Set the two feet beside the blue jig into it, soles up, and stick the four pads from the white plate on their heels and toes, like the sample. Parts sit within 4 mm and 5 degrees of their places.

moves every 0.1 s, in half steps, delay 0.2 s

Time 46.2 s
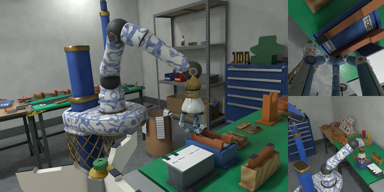C512 R547579442501600499458500409000t500494631i505504631m494504631e479474456

Ri480488483m520489484
R499526502
R499516502
R496500499t500514490i481488483
R486482485t500507494i487492489m513493490
R473468466t500495499i501500497m500500497
R457472439500498500500t500486502i511506500m490506500
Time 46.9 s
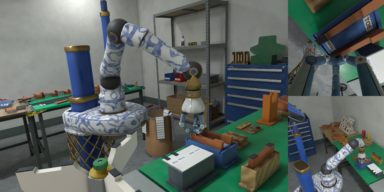C512 R547579442500600499458500409000t500495632i505504632m494503632e479474456

R443490419t500487502i512507501m489507501
R434502406502496501500t500491501
R434506406
R440516414500498500500
R449526427
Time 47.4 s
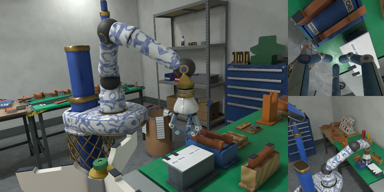C512 R535575426500600500460500408021t500481633i515509632m485509632e469474453

R465532451
R481532473499498502500
R492524488
R497514495
hold
